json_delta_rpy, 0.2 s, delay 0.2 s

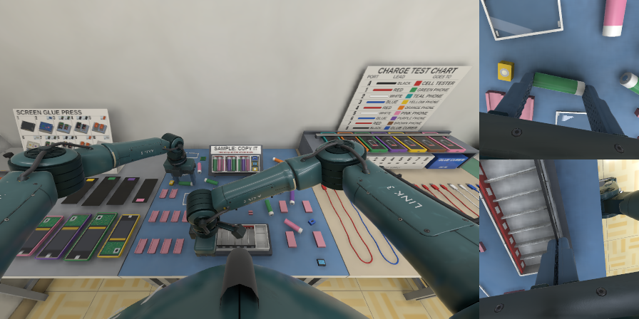R 306 82 52, 1 0 -100, -100 0 -1, 2. L 581 239 25, 1 0 -100, -7 -100 0, 64. Base. Head 0 41. Camera 113 0 565, 75 0 -66, 0 -100 0

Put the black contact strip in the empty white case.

{"right": {"position": {"x": -1.1, "y": 0.0, "z": -3.0}, "grip": 0.00}, "left": {"grip": 0.56}}
